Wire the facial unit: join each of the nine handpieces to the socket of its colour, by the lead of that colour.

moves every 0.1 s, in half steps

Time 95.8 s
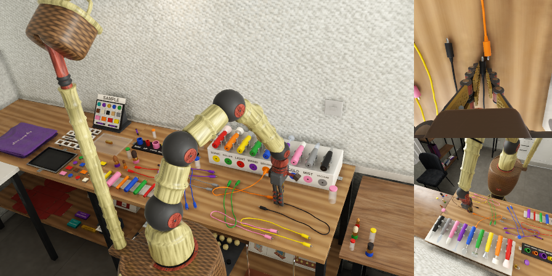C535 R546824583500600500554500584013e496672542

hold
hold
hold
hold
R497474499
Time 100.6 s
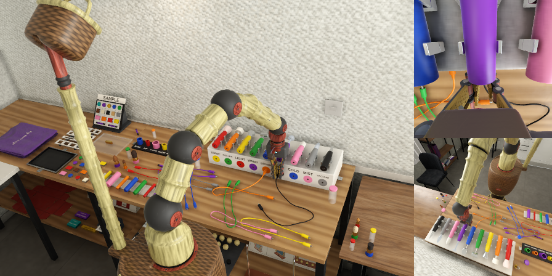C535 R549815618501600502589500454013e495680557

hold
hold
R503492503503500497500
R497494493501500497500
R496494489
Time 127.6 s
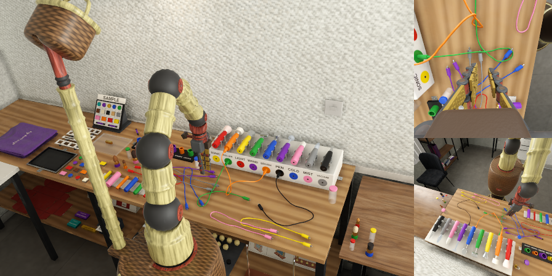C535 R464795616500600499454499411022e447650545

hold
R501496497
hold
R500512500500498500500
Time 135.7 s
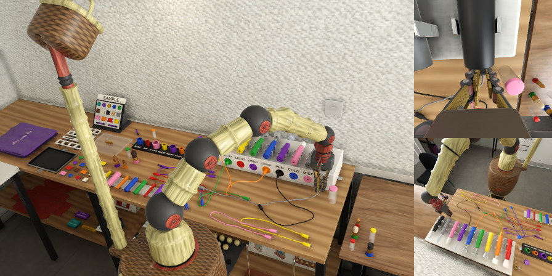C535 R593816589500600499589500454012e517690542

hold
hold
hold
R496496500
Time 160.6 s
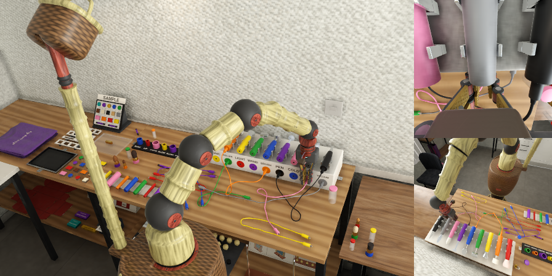C535 R580815602501600501589499454012e510687548

hold
R493498494501500502510
hold
R493498494498500501500
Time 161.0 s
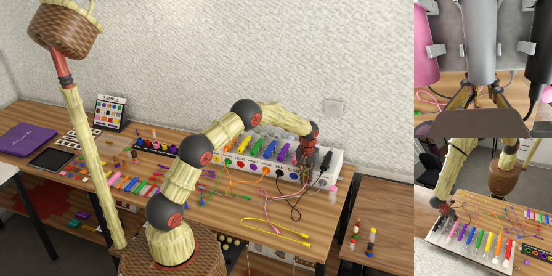C535 R580815602501600502589500454012e510686548

hold
hold
hold
hold
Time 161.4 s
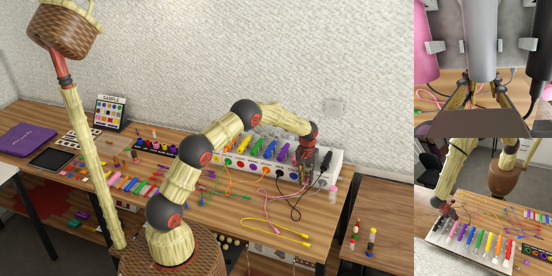C535 R579815601501600501589500454022e509686548

hold
R497486497
R493464492
R486434490500498500500
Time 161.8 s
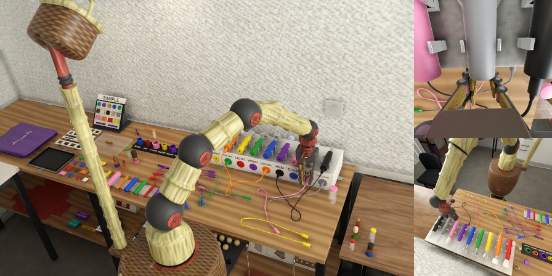C535 R579812601501600501589500454022e509684547

R477406490500494500500
R459396492500486500500
R433400498500476500500
R408426505498468501500
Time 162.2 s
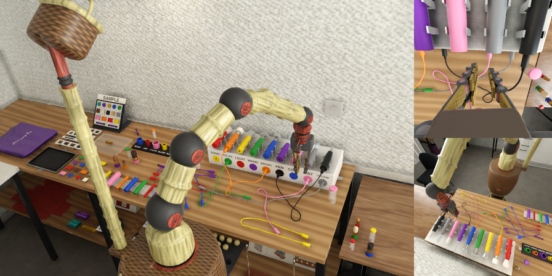C535 R571793600501600502593500463022e499669542

R388458510498462501500
R377484515498458501500
R373494516499456503500
R373494516499452503500
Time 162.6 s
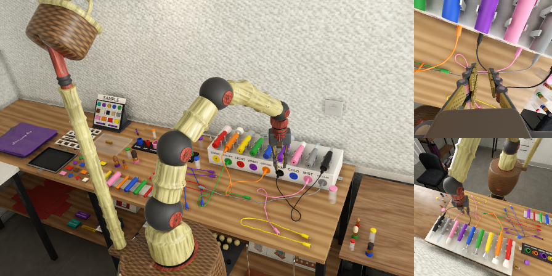C535 R547788603501600501600499492022e485659541

R373496516499450503500
R376494517501448502500
R375496515501448502500
R375496515501448502500
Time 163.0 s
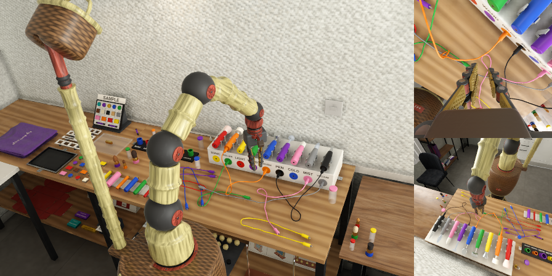C535 R521788607501600501596499529022e472652541

R375498515499448503500
R376496517499450503500
R376496517499452503500
R375496515501454502500
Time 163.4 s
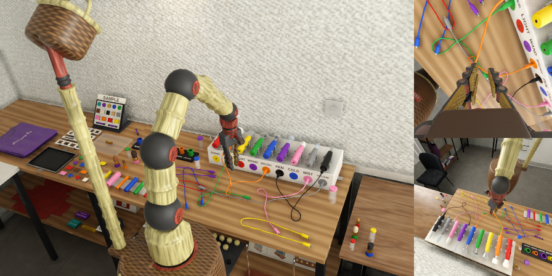C535 R494788611501600500579499561022e459649541

R377498515501456502500
R381504513501462502500
R385514514500468504500
R405526510500474504500
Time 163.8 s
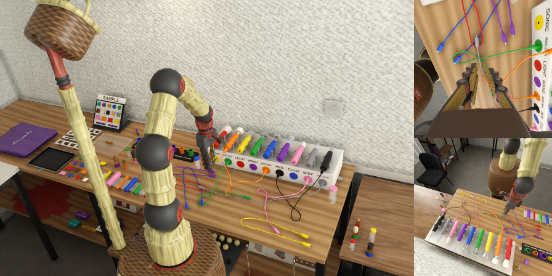C535 R469789614501600500559500581022e449648542

R436530507501482502500
R467524502501490502500
R487510499
hold
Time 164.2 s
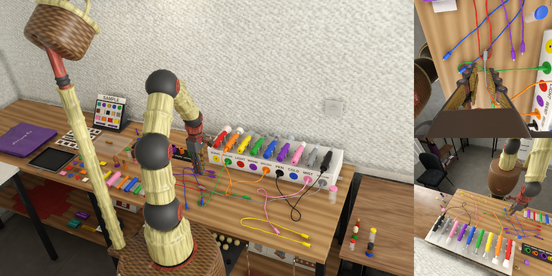C535 R460794616500600500551500586022e445650545

hold
hold
hold
R502498499
hold
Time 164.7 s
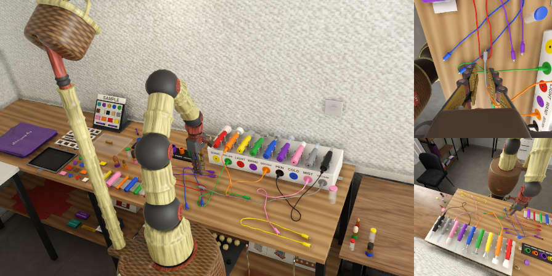C535 R460794616500600500552500586022e445650545

R503498497
hold
hold
hold
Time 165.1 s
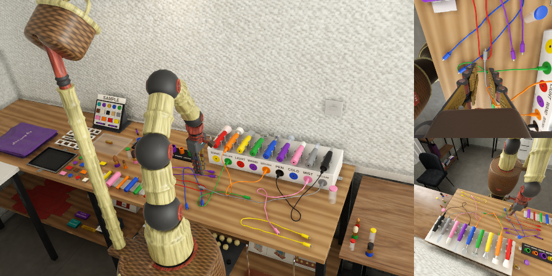C535 R460794616500600500552500586022e446650545

R502520499500504500500
R503548503500508500500
R503578503500512500500
R504590505502512499500
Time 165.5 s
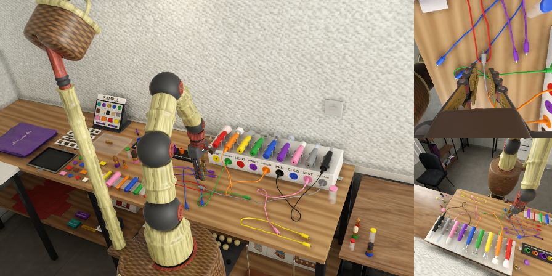C535 R460806617500600500557501582022e447655551

R502588499502508499500
R501572497
R501552497
R501534497
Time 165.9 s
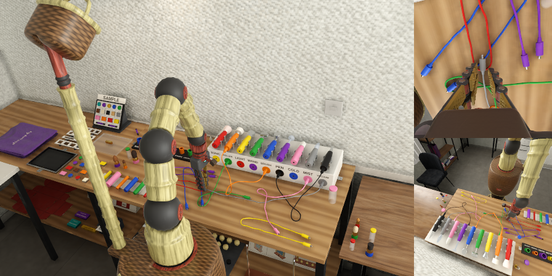C535 R461821618500600500559500581022e449664560

R501516497
hold
hold
hold
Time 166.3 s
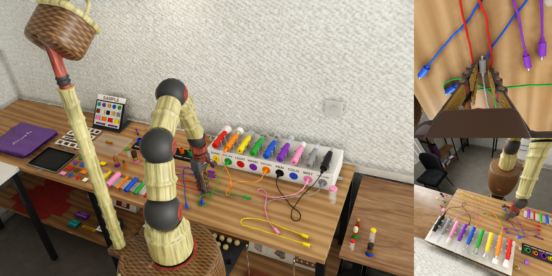C535 R461823617500600500559500581022e449666561

hold
R499496498500500500478
R499498496
hold
hold
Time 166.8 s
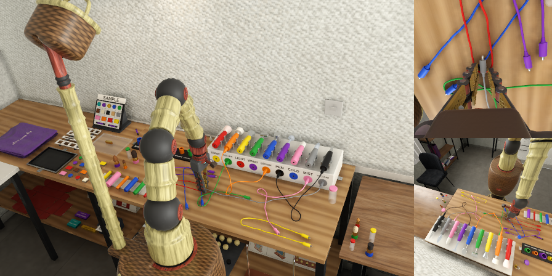C535 R460823617500600500559500581018e449666561

hold
R501496497
hold
hold
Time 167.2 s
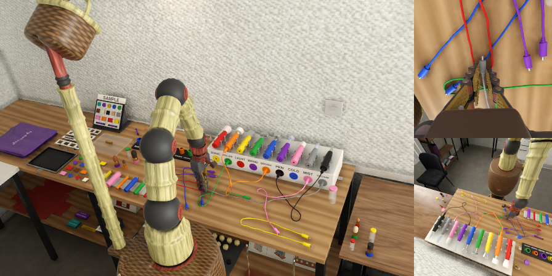C535 R461823617500600500559500581013e449666561

hold
R503474497
R509448496500502500500
R531418490500508500500
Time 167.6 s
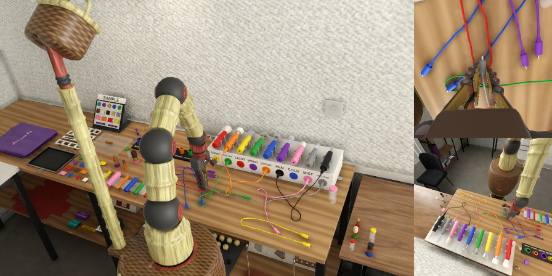C535 R461818617500600500559500581013e449663558

R551402483500516500500
R569390480502526499500
R578390474502534499500
R584394474502540499500
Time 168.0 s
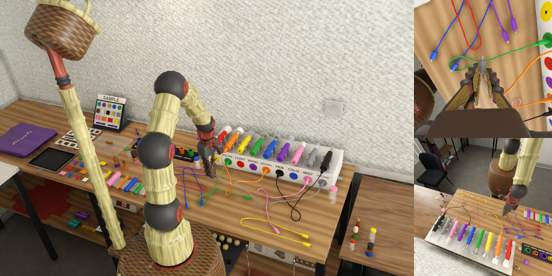C535 R474797613500600502572498569013e452651544

R590402468499544498500
R599414462501548497500
R606428453502550499500
R613446444502552499500
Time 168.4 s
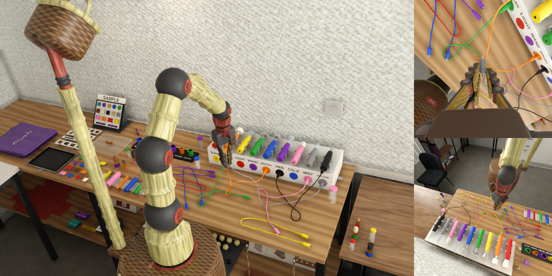C535 R494779605501600504591497542013e456643531

R617462436502554499500
R617478432504556499500
R617490430504554499500
R619502431504552499500
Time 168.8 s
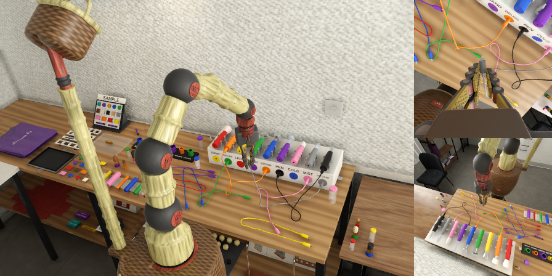C535 R518774592502600506600498504013e463641524

R621510437502552499500
R626516448503548501500
R627524462503544501500
R625534486504540499500
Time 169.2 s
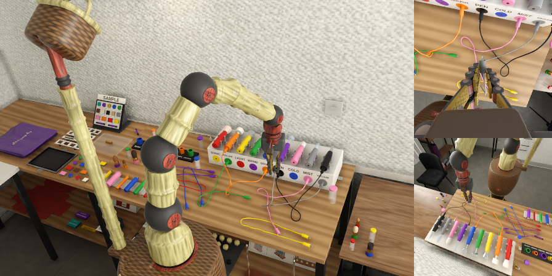C535 R544777581502600508595500470013e476646523

R622542511504534499500
R610548537501524497500
R597552553501512497500
R576550554501506497500
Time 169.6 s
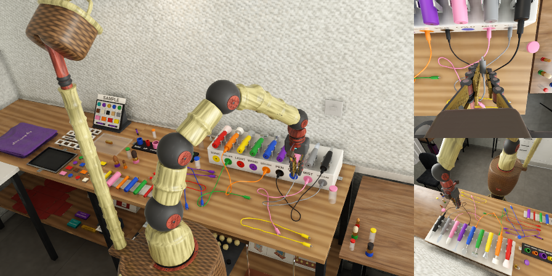C535 R567787587503600508589501454013e494659532

R558542546
R537530535
R521520526
R506512515
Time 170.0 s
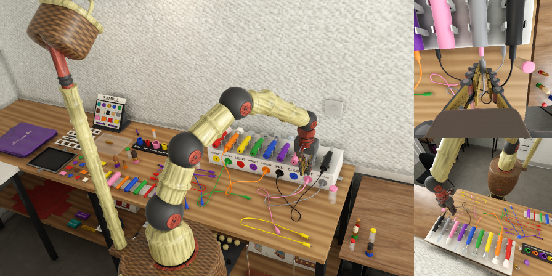C535 R577795595504600509588501452013e502669538

hold
hold
hold
hold
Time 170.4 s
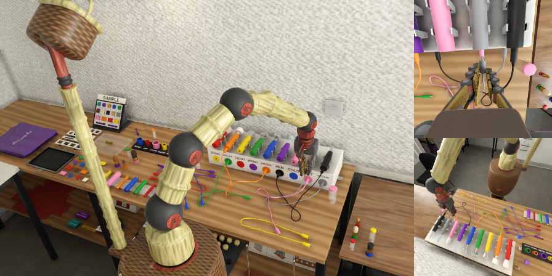C535 R577796596504600509588500453013e502669538

hold
R496496501
hold
hold
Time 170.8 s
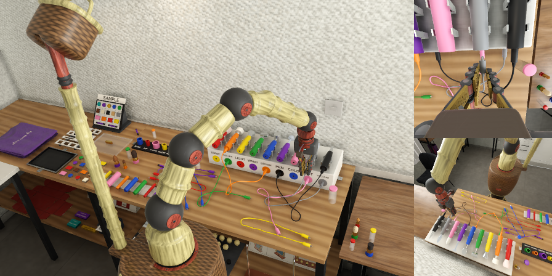C535 R577796596504600509588500453013e502670539

hold
R496496501
R498496507
R500494511
R500494511
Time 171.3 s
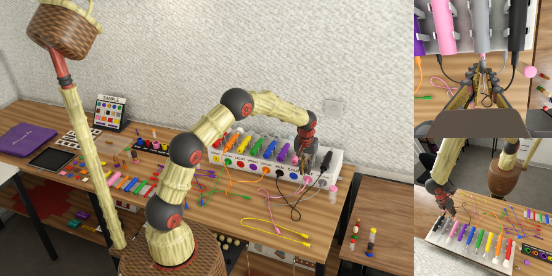C535 R577795598504600509588500453013e502670539

R499496509
R501496508
R503496507
R504494509
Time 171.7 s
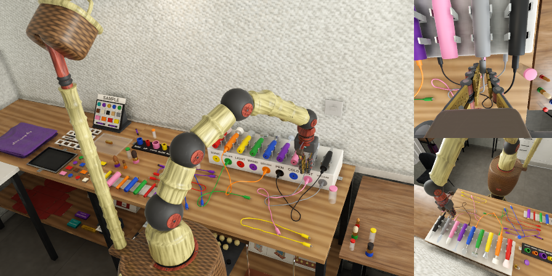C535 R578796599504600509588500453013e503671540

R504494511503500497500
R505494513
R505494513
R506492517504500499500
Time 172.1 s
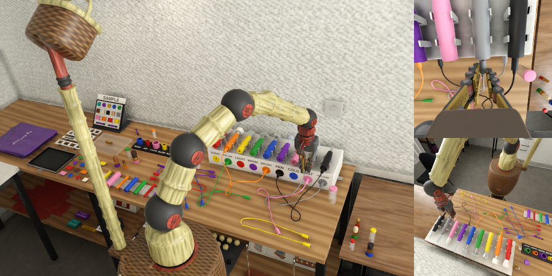C535 R579795600505600509588500452013e503672541

R507492519
R509492522
R511492524507500495500
R509490522
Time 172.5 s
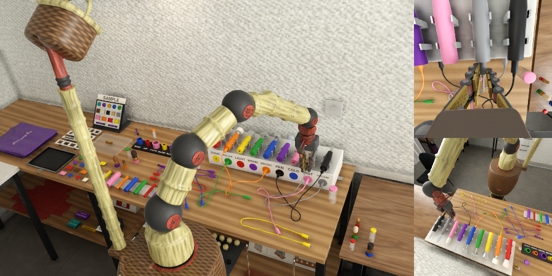C535 R579795602504599509588501452013e504674542

hold
hold
hold
R499494503503498497500
R492498490500498500500
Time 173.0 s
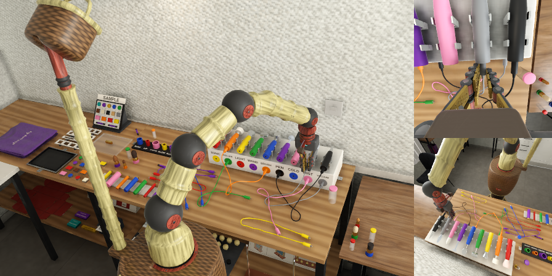C535 R579795602505599509588500453013e504673542

R491498488500500500500
hold
hold
R496494495500500500500
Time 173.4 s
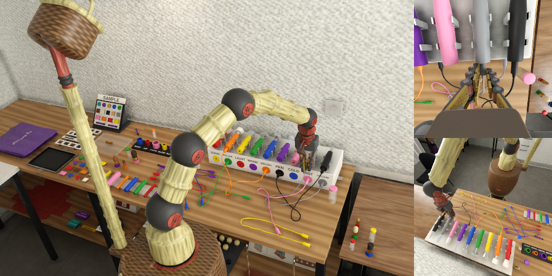C535 R579795602505599510588500453013e503672541

hold
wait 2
R495494493500500500510
R493494492
R492496490498500501500
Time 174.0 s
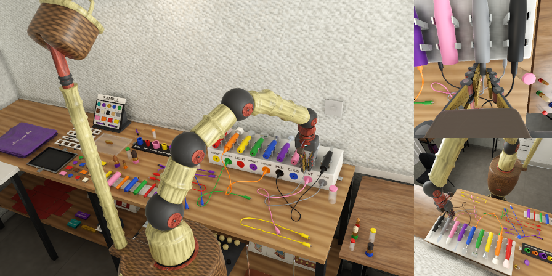C535 R579795602506599510588500453013e503672541

R489498489
hold
hold
R500494500
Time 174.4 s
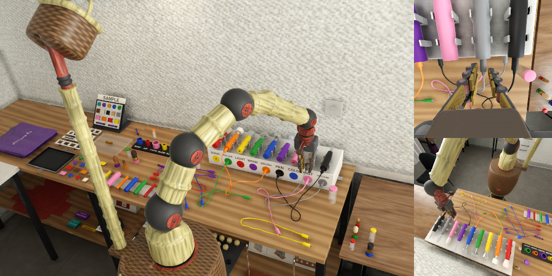C535 R578795600505599509588500453023e503671541

R494486500
R480470499
R449462511500504500500
R414468526501508502500
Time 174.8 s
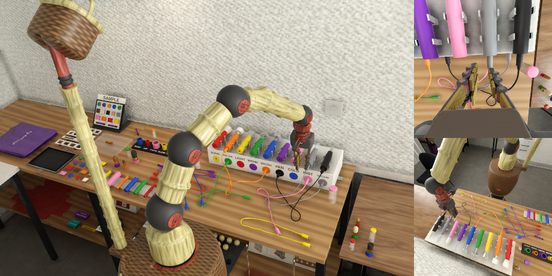C535 R572790602505599509587500451023e499667540

R390482542499518503500
R385490546497530503500
R384496549498540505500
R386494548500546506500
